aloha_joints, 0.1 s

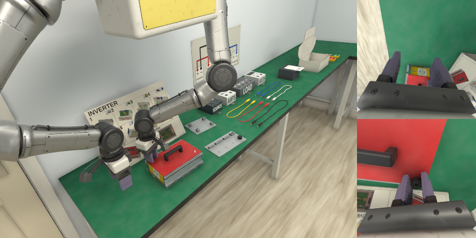R joints -20 -5 -50 80 -19 -72 38, 100 70 83, 0 0 -100, -27 96 0, 21. L joints -13 56 -80 119 -4 -62 -7, 8 251 158, 0 -1 -100, 100 -6 0, 60. Torso joints 683. Base. Camera -550 444 694, 66 -55 -52, -68 -72 -10
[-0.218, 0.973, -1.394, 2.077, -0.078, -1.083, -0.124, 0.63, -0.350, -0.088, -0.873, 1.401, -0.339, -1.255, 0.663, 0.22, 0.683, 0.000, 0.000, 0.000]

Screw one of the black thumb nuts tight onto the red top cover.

[-0.219, 0.974, -1.394, 2.079, -0.079, -1.084, -0.124, 0.63, -0.410, -0.142, -0.770, 1.401, -0.406, -1.220, 1.079, 0.16, 0.682, 0.000, 0.000, 0.000]
